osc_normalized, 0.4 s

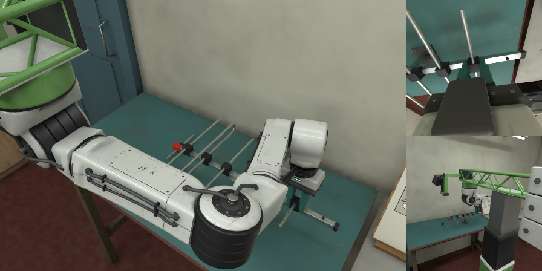R 701 -364 926, 0 0 -100, 0 -100 0, 26. Base. Camera 124 -540 1656, 58 49 -65, 60 -80 -5

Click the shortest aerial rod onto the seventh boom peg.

[0.001, 0.003, 0.000, -0.002, -0.003, 0.004, -0.10, 0.000, 0.000, 0.000]
